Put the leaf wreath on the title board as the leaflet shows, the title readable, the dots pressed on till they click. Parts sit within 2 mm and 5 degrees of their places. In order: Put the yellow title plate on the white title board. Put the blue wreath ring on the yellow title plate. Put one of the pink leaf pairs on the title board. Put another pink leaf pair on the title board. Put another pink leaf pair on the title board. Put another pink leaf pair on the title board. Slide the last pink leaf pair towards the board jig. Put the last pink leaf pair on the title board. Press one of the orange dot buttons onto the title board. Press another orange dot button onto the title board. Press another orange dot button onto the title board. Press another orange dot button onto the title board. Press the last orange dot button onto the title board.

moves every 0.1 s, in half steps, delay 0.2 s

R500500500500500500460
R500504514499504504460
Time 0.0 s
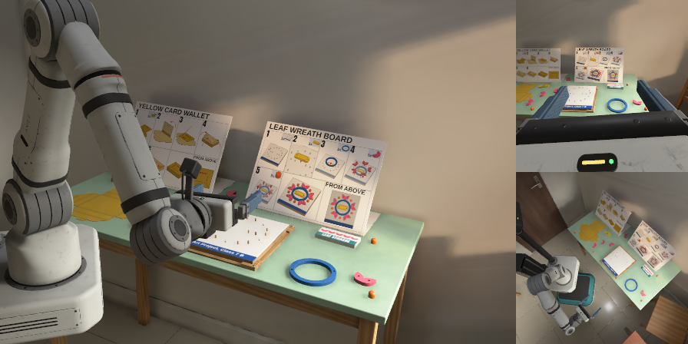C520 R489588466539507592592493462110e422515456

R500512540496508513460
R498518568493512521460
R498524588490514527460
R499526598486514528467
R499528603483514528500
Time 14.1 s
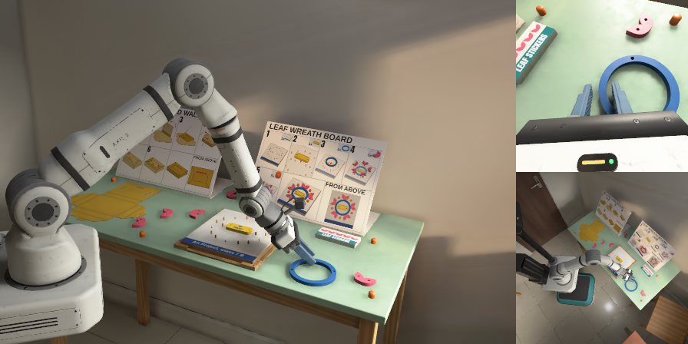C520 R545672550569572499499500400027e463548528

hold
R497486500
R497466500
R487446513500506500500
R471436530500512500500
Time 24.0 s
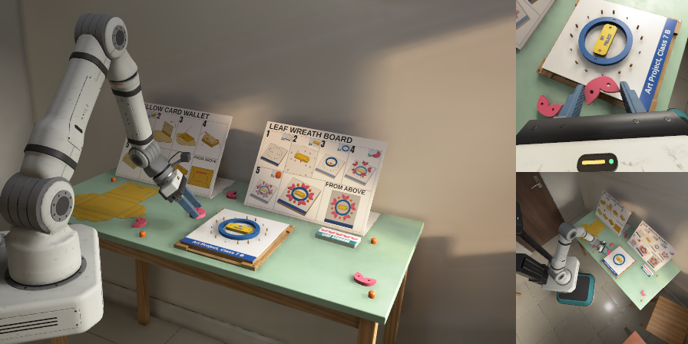C520 R466657584564577503505501400056e415527545

R529520470501488499500
R518518481
R508510491499498499500
hold
R501498501500498500500
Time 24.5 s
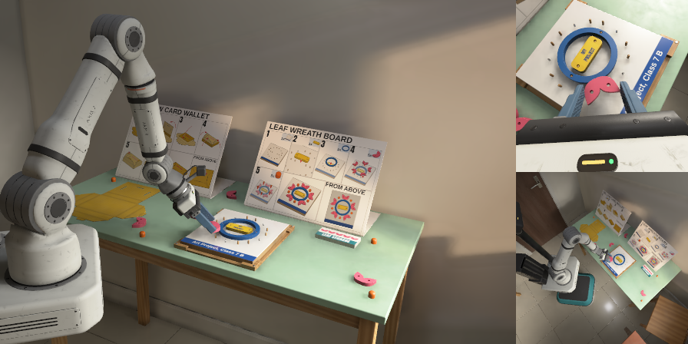C520 R475662575563577510515501401056e422528543

hold
hold
R499506499
R499510499
R499512499499500501500
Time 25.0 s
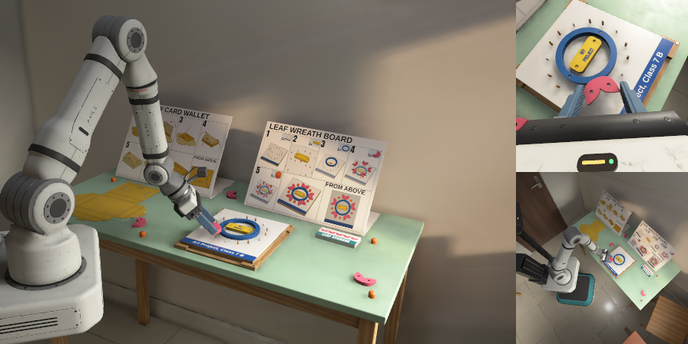C520 R475662575563577511516501401056e423528543

R500510500
R500510500
R500512500
R500512500
R500512500
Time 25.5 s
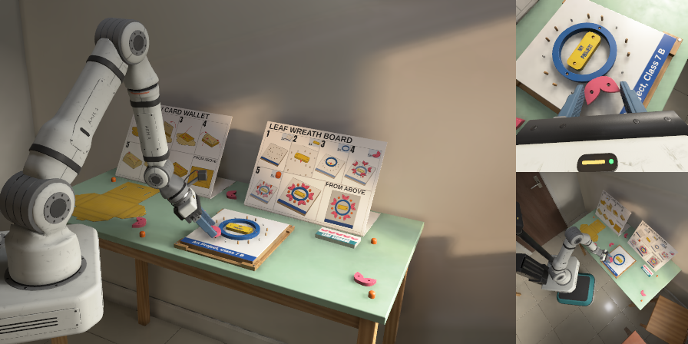C520 R475665575562578510516500401056e424530545

hold
hold
hold
R500500500500500500513
hold
hold
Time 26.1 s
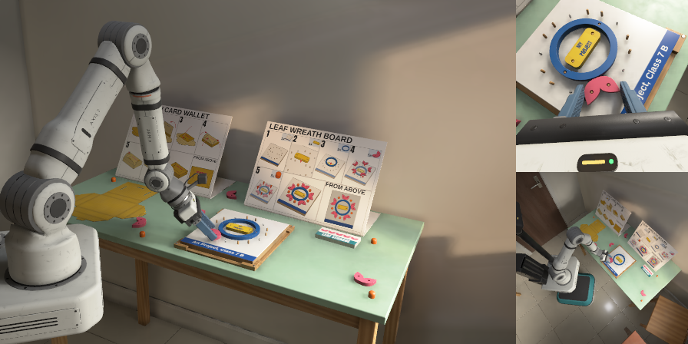C520 R475667575562577510516500401056e425531546

hold
hold
hold
R499490499
R497470500
R479454507
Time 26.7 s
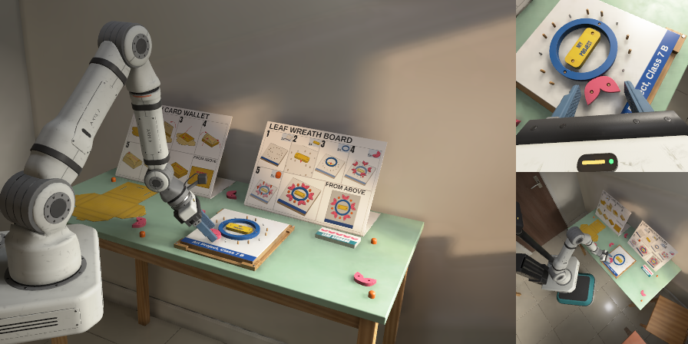C520 R475666575562577510516500401069e424531546

R451452519500496500500
R424464532500494500500
R406478539500492500500
R400490542500492500500
R397496542499492499500
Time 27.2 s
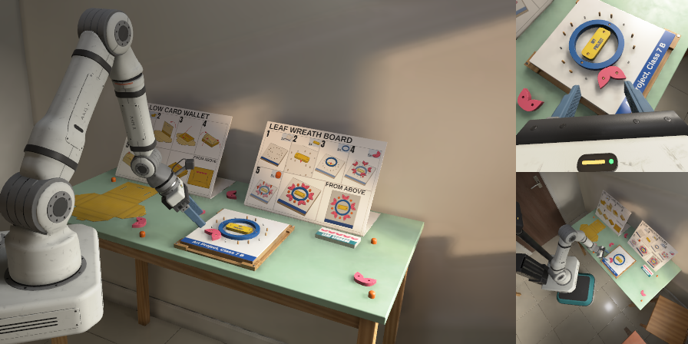C520 R461657580562577513519501402069e412524542

R397500542499492499500
R396502543500492500500
R398502543501492501500
R398502543500492500500
R404508540500492500500
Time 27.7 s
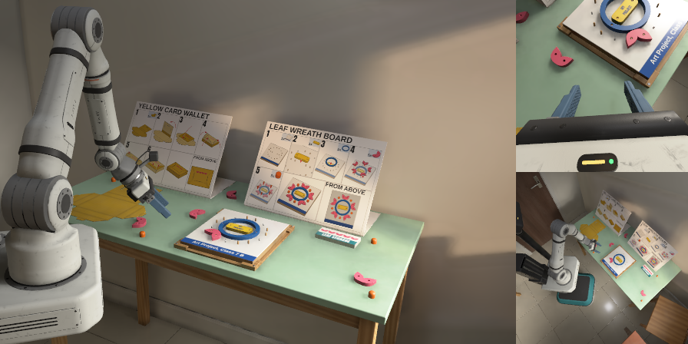C520 R434656591562577517526500403069e395524547

R413518537500492500500
R432524529500494500500
R452528520500494500500
R472522512
R487512504
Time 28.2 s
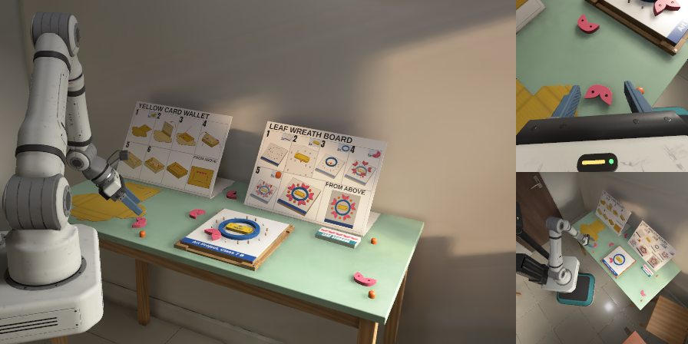C520 R415661600561576520532500405069e382529552

hold
hold
hold
R513516504499502501500
R521534507500504503500
R518540507
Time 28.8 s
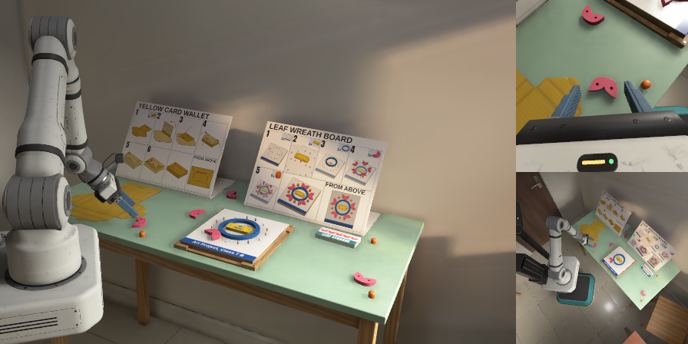C520 R414663601561577520532500405069e382531554

R506530503500502500500
R500522500
R500520500
hold
hold
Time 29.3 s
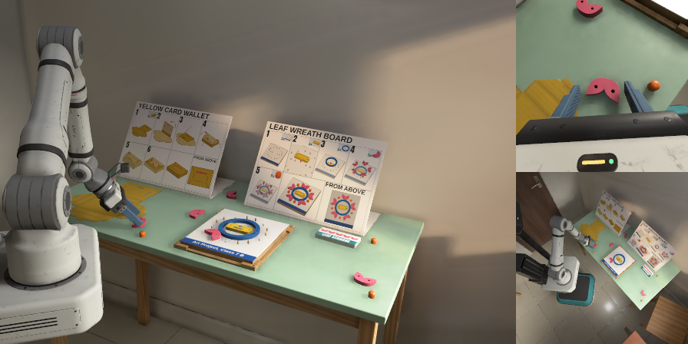C520 R416671601561577519530500405069e383537561

hold
hold
R500500500500502500478
hold
R500500500500500500500
hold
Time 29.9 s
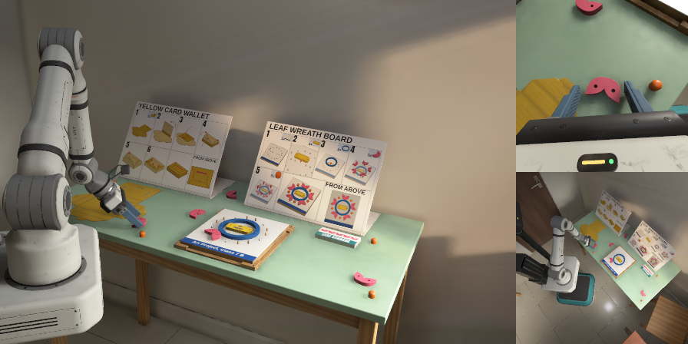C520 R416671601561577519530500404069e383537561

hold
hold
hold
hold
hold
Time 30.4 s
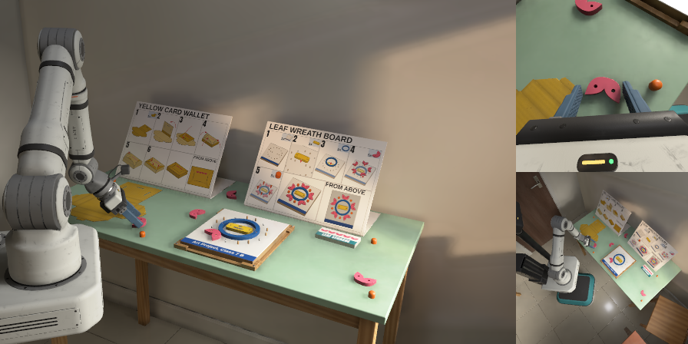C520 R416672601561577519530500405057e383537561

hold
R500496500
R501478499
R507456499500504500500
R530440498500514500500
R557436500500526500500
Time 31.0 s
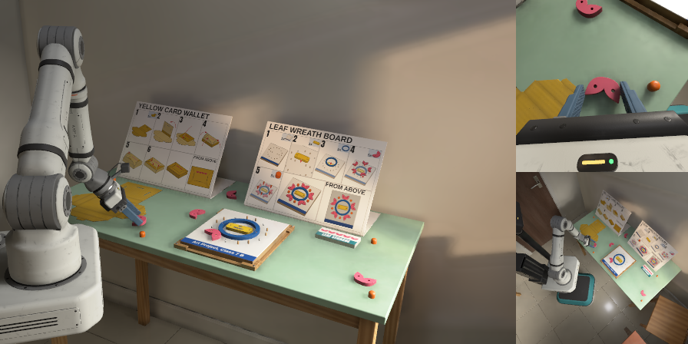C520 R416667601561577518529500404056e383534558

R585450499500534500500
R600466498500536500500
R609484498500536500500
R612492498500536500500
R613498499500536500500
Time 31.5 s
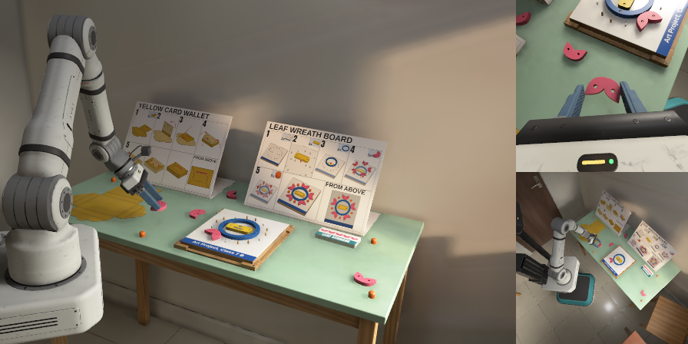C520 R438656601563577501502500400056e396530553

R613500499500534500500
R610504499500534497500
R605506499500534497500
R592514501501530499500
R576520499500524500500
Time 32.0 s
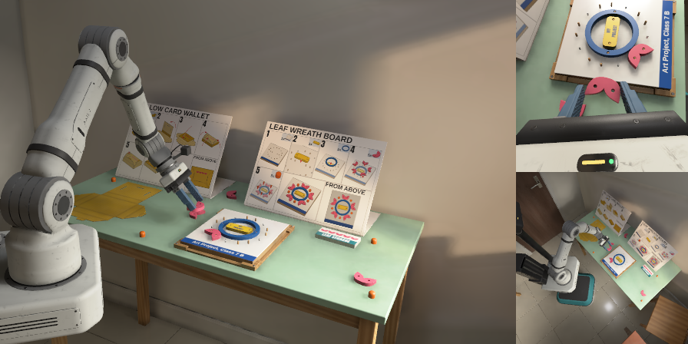C520 R464657601561577483474500403056e409535556

R552522498500518500500
R533520501500512500500
R516512501501506499500
R506504500
hold
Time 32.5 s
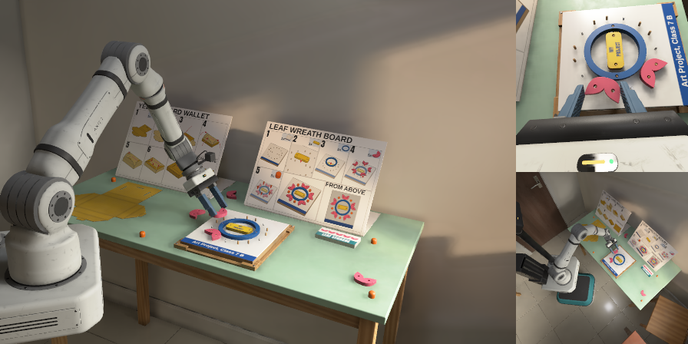C520 R479662600557577473457500410056e421544561

hold
R499506499
R500510497
R500512497
R501510499
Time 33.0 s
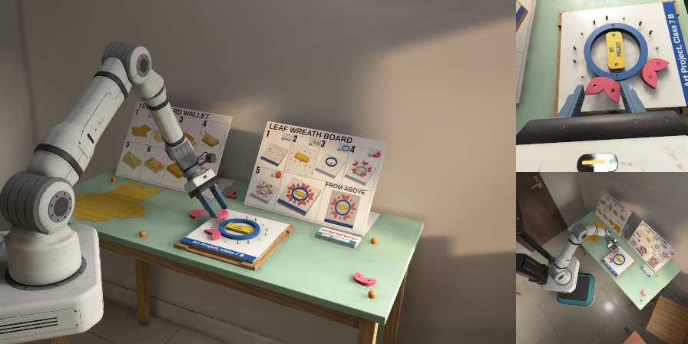C520 R479662600557577473457500410056e421545561

R500510500
R500510500
R500512500
R500512500
R500508500
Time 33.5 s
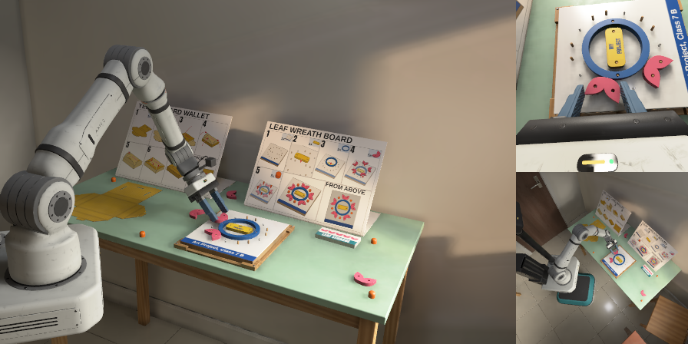C520 R479666600557577473457500410056e422547563

hold
hold
R500502500500500500513
hold
hold
hold
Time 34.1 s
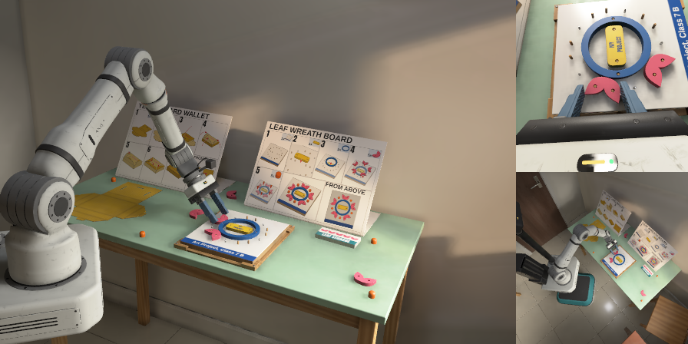C520 R479667600558577473457500410062e422548563

R500488500
R500470500
R513456490501496504500
R535456473501486507500
R559464457504478510500
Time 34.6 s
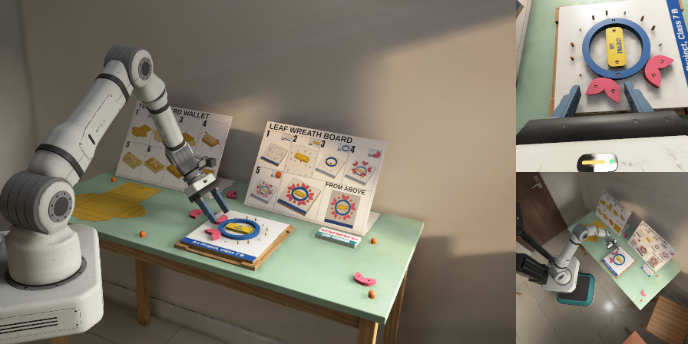C520 R479664600558577473457500410069e422546562

R572476447503474511500
R577486441503474511500
R580496439501474510500
R582498440503474508500
R582500440504474507500
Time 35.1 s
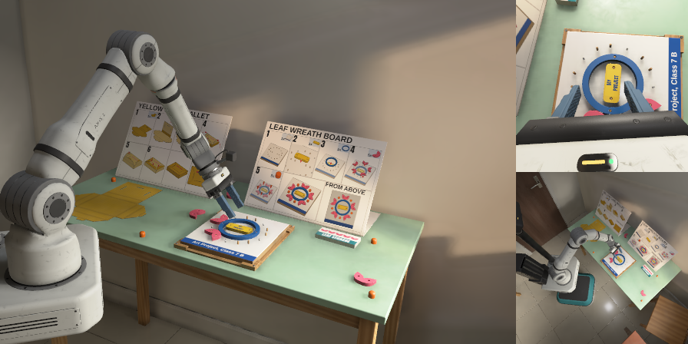C520 R494656589555582485474500404069e429536548

R582498440506474506500
R582500440504474504500
R580500441506474503500
R580500441506472500500
R582498440506472497500
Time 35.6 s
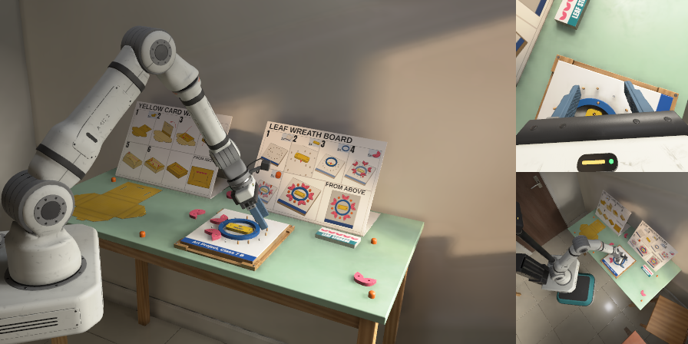C520 R517656572551586502499502400069e444533532

R582498440507472496500
R586498439508472494500
R589498436510468493500
R589498436510468490500
R586498439508468489500
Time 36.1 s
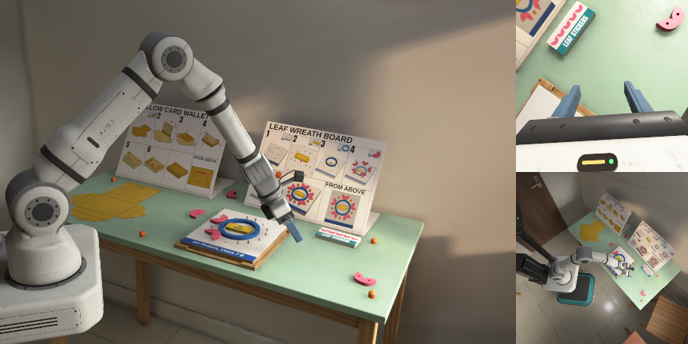C520 R538656557551584520524508403069e456535517

R584496443507470484500
R580498444506470483500
R577500444504470482500
R575504444503470480500
R569512450501474482500
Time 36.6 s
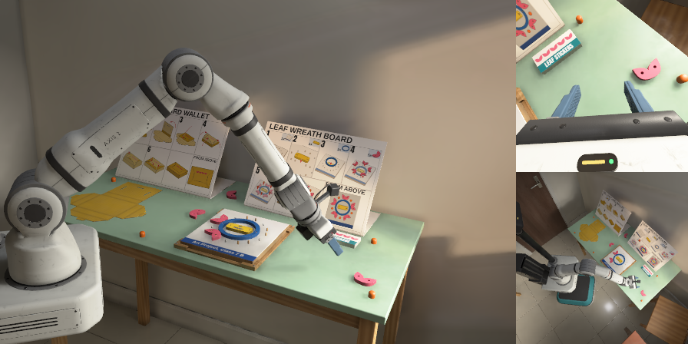C520 R559656541552576540552509415069e468544503

R558518459500476483500
R544520470500480486500
R531520477501484490500
R520516486501490493500
hold
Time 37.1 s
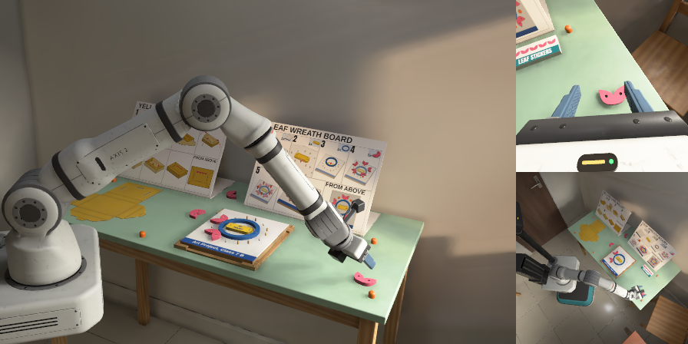C520 R574660530552568551570501428069e477555494

hold
hold
hold
R510516507500496500500
R518532513500494500500
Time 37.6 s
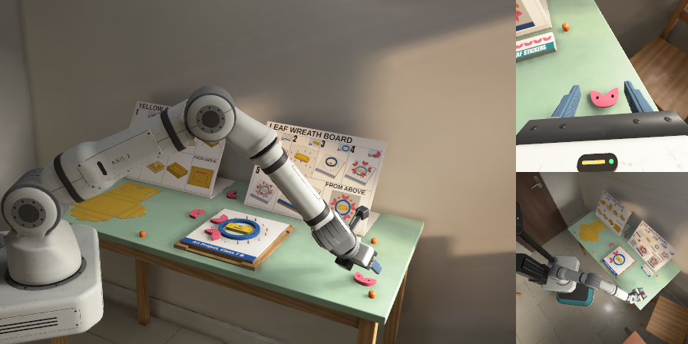C520 R575662529552567553572500431069e478557494

R516540510500494503500
R507530504
R500520500
R497520500
R500512500
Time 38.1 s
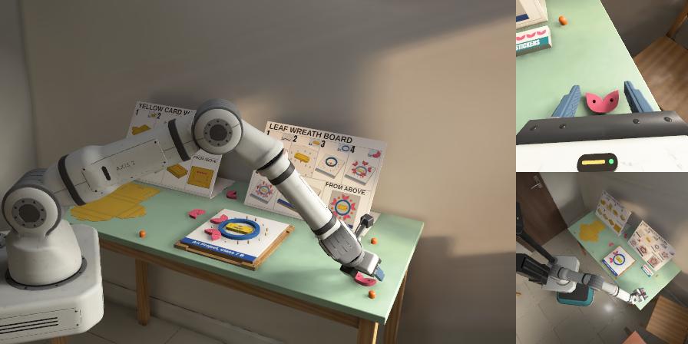C520 R578668531549567555574501433069e482564494

hold
hold
hold
R500500500500500500478
hold
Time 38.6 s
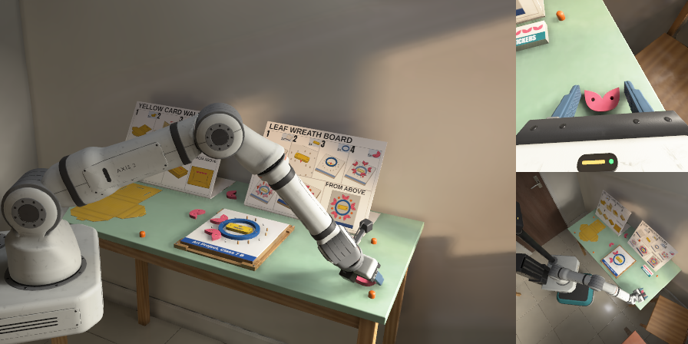C520 R578671531549567555574501433069e482566494

hold
hold
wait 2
R500496500499500499491
R499478501
R496456504
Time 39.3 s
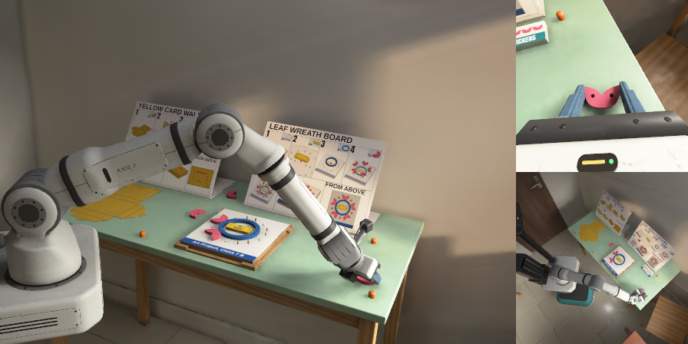C520 R578671531549567555574500433054e482566494

R479440519500496500500
R461440537501494501500
R445448558501492501500
R434464570500492500500
R427482577500492500500
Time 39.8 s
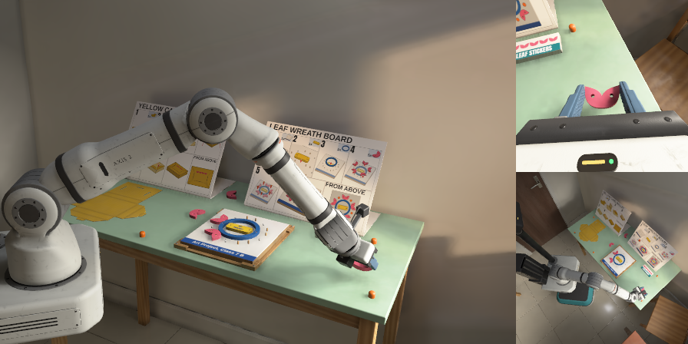C520 R573659536548567556576500435054e476554497

R423494578500492500500
R423500578501492501500
R423500578501492501500
R423500581500492500500
R423500581500492500500
